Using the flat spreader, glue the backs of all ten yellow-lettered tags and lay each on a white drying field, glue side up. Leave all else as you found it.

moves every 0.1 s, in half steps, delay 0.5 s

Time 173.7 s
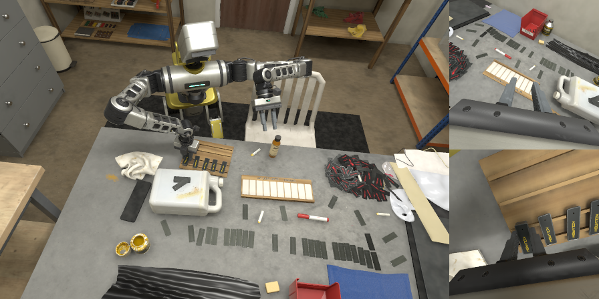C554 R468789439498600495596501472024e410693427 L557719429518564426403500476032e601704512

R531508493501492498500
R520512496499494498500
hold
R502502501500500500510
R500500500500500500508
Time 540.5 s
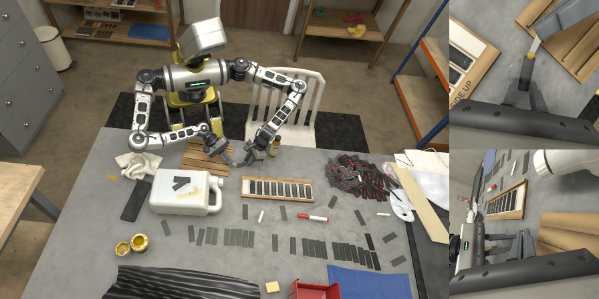C554 R522781428566558452426562473001e420741427 L541791435468594489466500594023e599727500

R537508515
R535508515
R530508512
R524508511
R506508506
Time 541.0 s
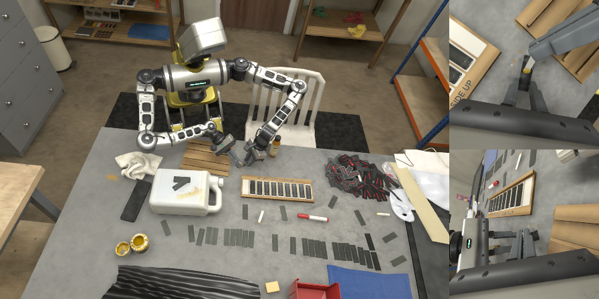C554 R530781430565558451426562473001e429742427 L542791436468594489466500594023e599727500

R488508498
R474506493e474492493
R467506489
R465506488
R465506488
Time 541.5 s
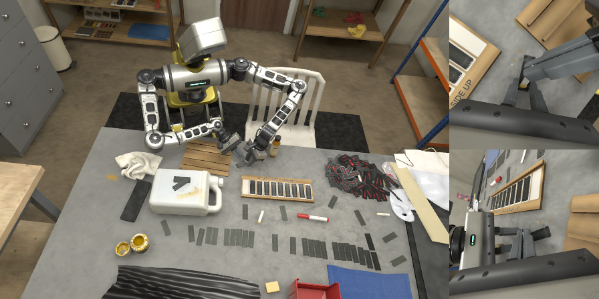C554 R537781433565558451426562473001e436743429 L542791436468594489466500594023e599727501

R466506486
R465506485
R466506486e468490496
R468506487e472488496
R474506488
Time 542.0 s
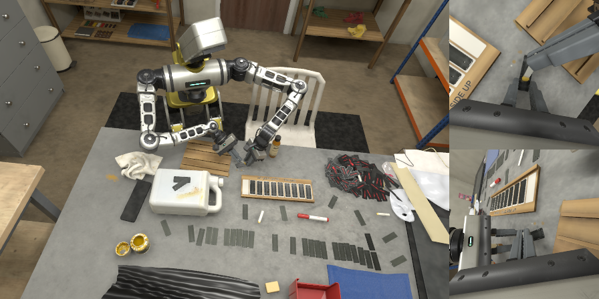C554 R533781432567557452427563473002e429743428 L541791436468594488466500594023e599727500

R481506492
hold
R493506496
hold
hold
